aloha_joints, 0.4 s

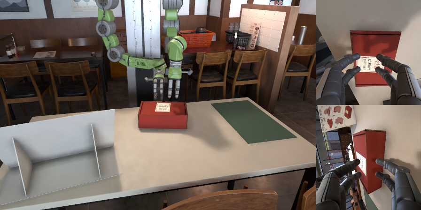R joints -77 -9 16 79 90 92 61, 375 123 96, 89 0 -46, -46 0 -89, 36, tips 19 -27 146, 18 26 147, -18 26 146, -18 -26 146. L joints 3 -19 62 64 135 132 -52, 481 207 149, 5 -6 -100, 100 -1 5, 37, tips 19 26 146, 18 -27 147, -18 -27 147, -18 26 147. Torso joints 817. Base. Camera 1590 172 622, -90 -4 -44, -4 100 -1
[0.059, -0.330, 1.089, 1.112, 2.357, 2.306, -0.901, 0.29, 0.019, 0.026, 0.146, 0.018, -0.027, 0.147, -0.018, -0.027, 0.147, -0.018, 0.026, 0.147, -1.352, -0.159, 0.273, 1.381, 1.567, 1.608, 1.058, 0.29, 0.019, -0.027, 0.146, 0.018, 0.026, 0.147, -0.018, 0.026, 0.146, -0.018, -0.026, 0.146, 0.817, 0.000, 0.000, 0.000]

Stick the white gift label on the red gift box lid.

[0.243, -0.164, 1.131, 0.932, 2.365, 2.404, -1.125, 0.29, 0.019, 0.026, 0.146, 0.018, -0.026, 0.147, -0.018, -0.027, 0.147, -0.018, 0.026, 0.147, -1.308, -0.316, 0.395, 1.598, 1.666, 1.706, 0.815, 0.29, 0.019, -0.027, 0.147, 0.018, 0.025, 0.147, -0.018, 0.026, 0.146, -0.018, -0.025, 0.146, 0.817, 0.000, 0.000, 0.000]
